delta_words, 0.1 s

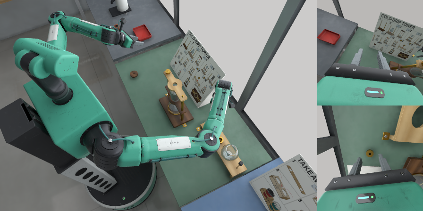R 269 1153 633, 1 100 0, -78 0 -62, 52. L -188 865 928, 62 64 46, 60 -1 -80, 46. Base. Camera 1215, -7 87 49, 100 8 0

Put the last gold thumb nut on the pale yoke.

R down 23 away 1 tipaway 0 L right 0 B500500500
